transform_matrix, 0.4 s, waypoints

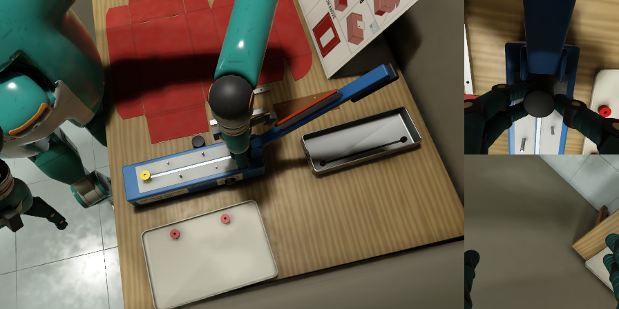R 391 -91 285, 20 -43 -88, -27 84 -48, 126, tips 0 -75 146, 12 74 147, -12 74 147. L 406 315 101, 1 0 -100, 93 -37 1, 21, tips 0 19 144, 12 -19 146, -12 -19 146. Base. Camera 643 172 829, -30 17 -94, 58 81 -5
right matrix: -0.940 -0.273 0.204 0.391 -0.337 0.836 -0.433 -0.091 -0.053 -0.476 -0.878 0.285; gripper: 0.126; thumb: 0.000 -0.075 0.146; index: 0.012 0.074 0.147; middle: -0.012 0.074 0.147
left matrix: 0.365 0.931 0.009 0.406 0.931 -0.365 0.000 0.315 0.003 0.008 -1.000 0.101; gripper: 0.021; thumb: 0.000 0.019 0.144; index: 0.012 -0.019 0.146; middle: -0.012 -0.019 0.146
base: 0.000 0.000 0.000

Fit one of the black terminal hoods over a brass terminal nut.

left matrix: 0.365 0.931 0.009 0.406 0.931 -0.365 0.000 0.314 0.003 0.009 -1.000 0.092; gripper: 0.007; thumb: 0.000 -0.012 0.128; index: 0.012 0.007 0.135; middle: -0.012 0.007 0.134
